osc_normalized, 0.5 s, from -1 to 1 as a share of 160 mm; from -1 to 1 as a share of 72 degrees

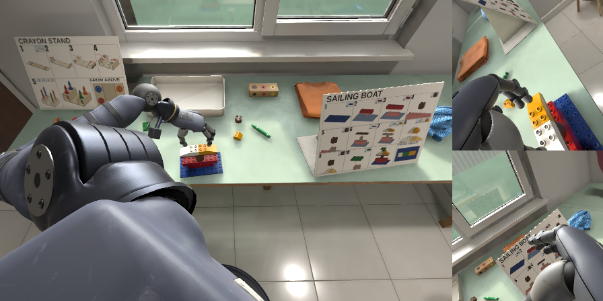R 500 -46 1236, 4 85 -53, 100 -2 3, 96, tips 15 -12 123, 21 106 124, 4 106 125, -13 107 122, -28 104 102. L 314 448 888, 3 1 -100, -82 57 -2, 64, tips 15 -7 125, 24 -86 126, 7 -86 125, -10 -41 65, -22 -40 59. Base. Head 49 54. Camera 98 55 1455, 38 44 -81, 75 -66 0

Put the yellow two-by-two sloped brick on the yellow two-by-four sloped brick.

[0.000, 0.000, 0.000, 0.000, 0.000, 0.000, -1.00, 0.000, 0.000, 0.000, 0.000, 0.000, 0.000, 0.000, 0.000, 0.000, 0.000, 0.000, 0.000, 0.000, 0.000, 0.000, 0.480, 0.014, 0.013, -0.056, 0.009, 0.341, -0.02, -0.004, -0.048, 0.002, 0.000, 0.041, 0.000, 0.000, 0.052, -0.001, 0.000, 0.000, 0.000, 0.000, 0.000, 0.000, 0.000, 0.000, 0.000, 0.000, 0.000]
